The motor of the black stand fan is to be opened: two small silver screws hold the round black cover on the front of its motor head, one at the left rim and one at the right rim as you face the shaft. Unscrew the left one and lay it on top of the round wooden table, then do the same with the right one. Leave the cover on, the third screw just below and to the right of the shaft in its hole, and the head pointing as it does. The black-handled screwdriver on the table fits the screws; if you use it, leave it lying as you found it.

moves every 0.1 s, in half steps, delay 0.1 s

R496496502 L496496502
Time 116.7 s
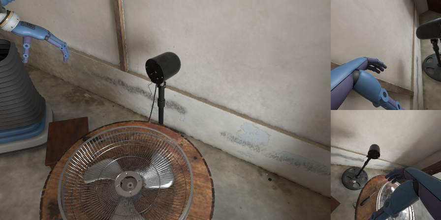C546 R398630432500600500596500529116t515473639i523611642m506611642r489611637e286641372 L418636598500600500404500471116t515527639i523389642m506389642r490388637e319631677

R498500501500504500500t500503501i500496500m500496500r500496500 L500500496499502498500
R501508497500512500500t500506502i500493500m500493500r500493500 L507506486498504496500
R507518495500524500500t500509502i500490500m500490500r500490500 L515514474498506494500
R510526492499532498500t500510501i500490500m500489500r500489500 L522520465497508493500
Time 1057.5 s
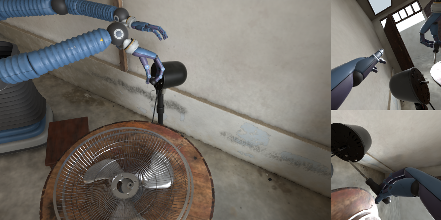C546 R494665447519590461595493530022t515524644i522561643m506561642r490559637e349639417 L489671529543572446421559517000t562380584i533372636m482361634r480375635e343661624

R446502494520534511500
R448504493517534510500
R446504494515534511500e492500490
R446504494515534509500e488500487
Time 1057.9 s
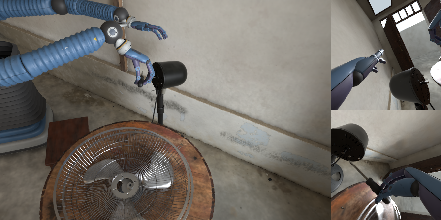C546 R482666446503596472600499505022t515524644i522561643m506561642r490559637e345639412 L489670529543572446421559517000t562380584i533372636m482361634r480375635e343661624

R445502492514536507500e490504487
R447506492512536508500e490508487
R447512492512536508500e489512485
R447518487511538506500t501529498r500498500e489512483
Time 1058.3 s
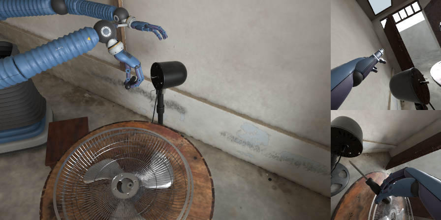C546 R470669445491598483598505480022t515524644i522561643m506561642r490559637e341639408 L489670529543572446421559517000t562380584i533372636m482361634r480375635e343661624

R449524486509538505500e489516483
R449522486506538504500e489512485
R447522487505538502500
R447522487505538502500
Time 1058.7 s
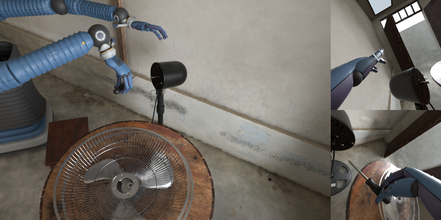C546 R459674443485599493588510454022t515524645i522560643m506561642r489559637e337641403 L489670529543572446421559517000t562380584i533372636m482361634r480375635e343661624

R448524485504538500500
R449524486503538501500
R447524487502538499500
R447522487501540497500
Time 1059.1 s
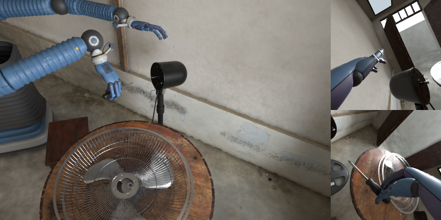C546 R449680440484599501572512431022t515524645i522560643m506561642r489559637e332645397 L489670529543572446421559517000t562380584i533372636m482361634r480375635e343661624

R447522487499540498500e485512485
R446522490497538497500
R446524490496538495500
R445526488495538493500
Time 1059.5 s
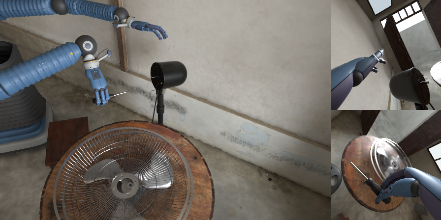C546 R438686437487599504549510414022t515524645i522560643m506561642r489559637e327648392 L489670529543572446421559517000t562380584i533372636m482361634r480375635e343661624

R447528487495536493500
R453544485495534493500
R458566483496530495500e486522486
R467588479496524495500
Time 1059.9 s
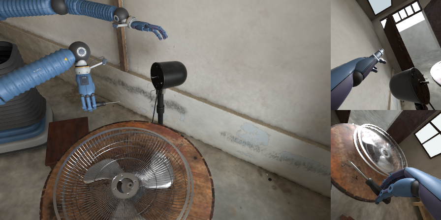C546 R428694434494600504525505403022t515524645i522560643m506561642r489559637e322654387 L489670529543572446421559517000t562380584i533372636m482361634r480375635e343661624

R474598478496518495500
R478602472497516497500
R484596466497514497500
R498576453497508497500
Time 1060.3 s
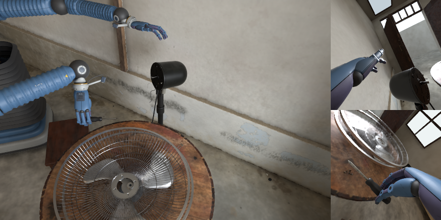C546 R422715429498600501510501400022t515524645i522560643m506561642r489559637e317661384 L489671529543572446421559517000t562380584i533372636m482361634r480375635e343662624

R509554442e493514494
R513534447e498506496
R508520462e502504499
R503510481e507504501
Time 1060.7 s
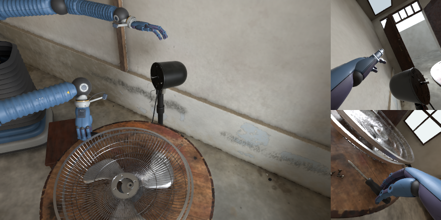C546 R423729418499600500506500400022t515524645i522560643m506561642r489559637e314664381 L489670529543572446421559517000t562380584i533372636m482361634r480375635e343661624

hold
hold
hold
hold
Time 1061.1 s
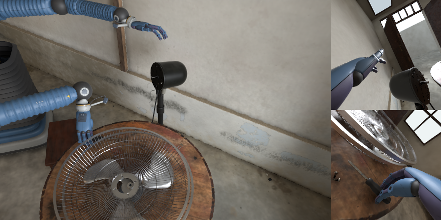C546 R424731415499600500506500400022t515524645i522560643m506561642r489559637e314665381 L489670529543572446421559517000t562380584i533372636m482361634r480375635e343661624

R498496501500502500500
hold
R498498501t501529497i499484494r500497499
R498500501
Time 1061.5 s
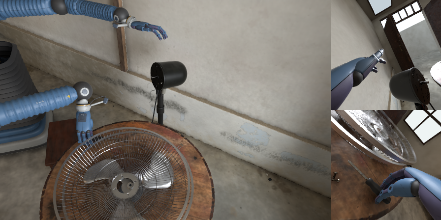C546 R424731415499600500505500400022t515524645i522560643m506561642r489559637e314665381 L489671529543572446421559517000t562380584i533372636m482361634r480375635e343661624

R498504501
R498504501
R496504502
R496502502
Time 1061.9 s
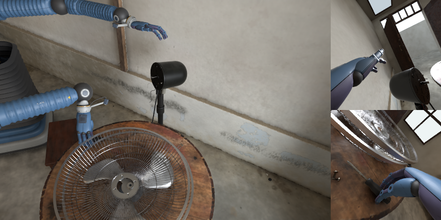C546 R424733415499600500505500400022t514523644i523560643m506561642r489560637e314665381 L489670529543572446421559517000t562380584i533372636m482361634r480375635e343661624

R498500501
R498494501 L494496502
hold
hold
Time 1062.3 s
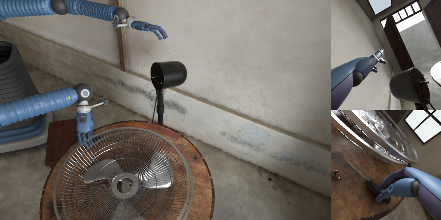C546 R424733415498600500505500400022t514523644i523560643m506561642r489560637e314665381 L489671529543572446421559517000t562380584i533372636m482361634r480375635e343661624

hold
hold
hold
R498496501t501521499i498489496m499493497r500498500
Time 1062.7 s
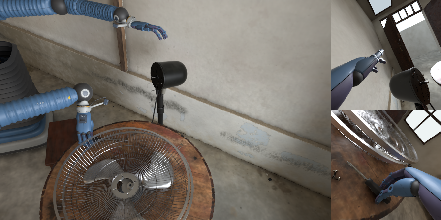C546 R424733415499600500505500400022t514523644i523560643m506561642r489560637e314665381 L489670529543572446421559517000t562380584i533372636m482361634r480375635e343662624

Rt500506500i499497499m500498499r500499500
Rt500499500i500501500m500501500r500501500
hold
Rt500499500m500501500r500501500
Ri500500499r500501500
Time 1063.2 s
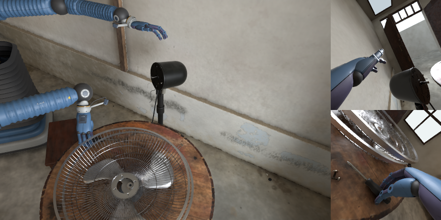C546 R424733415499600500505500400026t514521644i523562643m506563643r489561637e314665381 L489671529543572446421559517000t562380584i533372636m482361634r480375635e343662624

Rt500497500i500503500m500503500r500504500
Rt500493500i500507500m500506500r500507500
Rt500488499i500510499m500509499r500511500
Rt500492499i500507499m500506499r500508500
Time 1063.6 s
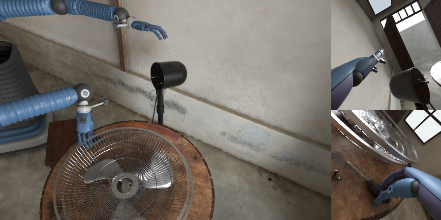C546 R424733415499600500505500400035t514517644i523567643m506567643r489566637e314665381 L489671529543572446421559517000t562380584i533372636m482361634r480375635e343662624

Rt500496500i500503500r500504500
Rt500499500
Ri500499500
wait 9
R499496503
R501496502
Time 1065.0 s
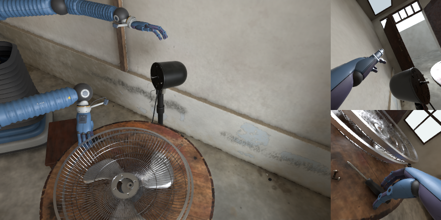C546 R424733415499600500505500400045t514511644i523571642m506571642r489572637e314665381 L489671529543572446421559517000t562380584i533372636m482361634r480375635e343662624

hold
hold
R496492502
R497476503
R498458505
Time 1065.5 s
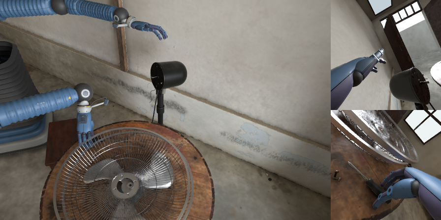C546 R424733415499600500505500400045t514511644i523571642m506571642r489572637e314665381 L489671529543572446421559517000t562380584i533372636m482361634r480375635e343662624

R498434512
R499418520
R501412530
R504414535e525470520
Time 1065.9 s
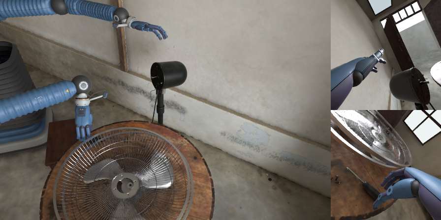C546 R424721418499600500505500400045t514511644i523571642m506571642r489572637e315664382 L489670529543572446421559517000t562380584i533372636m482361634r480375635e343661624

R506420534
R504428531
R501448523
R500460515
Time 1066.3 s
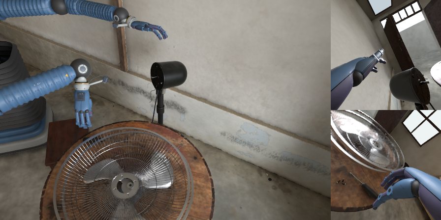C546 R426705424499600500505500400045t514511644i523571642m506571642r489572637e319658385 L489670529543572446421559517000t562380584i533372636m482361634r480375635e343661624

R499478507
R499490503
hold
hold
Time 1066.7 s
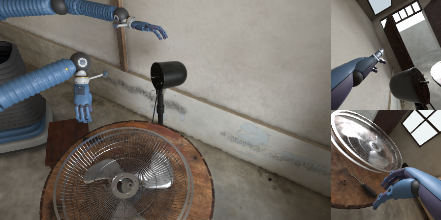C546 R426701426499600500505500400045t514511644i523571642m506571642r489572637e320657386 L489671529543572446421559517000t562380584i533372636m482361634r480375635e343661624

hold
Rt500499500i500502500
Rt500491500i500512502m500506501r500493497
Rt500478499i500525502m500519502r500473482
Rt501474498i500532500m500531501r501462459
Rt501471494i500527498m500532499r502468445
